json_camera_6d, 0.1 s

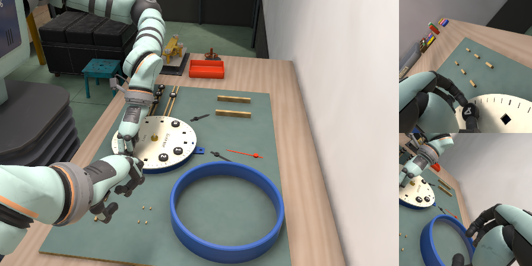R -105 95 448, 16 61 78, 55 -70 44, 17, tips 14 18 90, 14 60 92, 5 37 62. L -160 47 727, -3 81 59, 16 -58 80, 10, tips 14 -23 91, 16 -54 92, 5 -37 53. Base. Camera 520, 3 -80 -60
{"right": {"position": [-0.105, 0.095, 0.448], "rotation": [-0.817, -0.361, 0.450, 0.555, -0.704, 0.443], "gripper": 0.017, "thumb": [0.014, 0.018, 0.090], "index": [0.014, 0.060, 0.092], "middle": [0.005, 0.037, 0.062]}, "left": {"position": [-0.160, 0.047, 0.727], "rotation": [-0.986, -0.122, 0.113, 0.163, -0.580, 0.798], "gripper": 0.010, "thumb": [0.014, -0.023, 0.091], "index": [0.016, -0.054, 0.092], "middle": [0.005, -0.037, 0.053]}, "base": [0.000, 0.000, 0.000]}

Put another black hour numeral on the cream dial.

{"right": {"position": [-0.105, 0.094, 0.448], "rotation": [-0.817, -0.360, 0.450, 0.555, -0.704, 0.444], "gripper": 0.017, "thumb": [0.013, 0.018, 0.090], "index": [0.013, 0.060, 0.092], "middle": [0.005, 0.037, 0.062]}, "left": {"position": [-0.160, 0.046, 0.729], "rotation": [-0.988, -0.127, 0.087, 0.147, -0.603, 0.784], "gripper": 0.000, "thumb": [0.015, -0.032, 0.086], "index": [0.017, -0.044, 0.087], "middle": [0.005, -0.037, 0.053]}, "base": [0.000, 0.000, 0.000]}
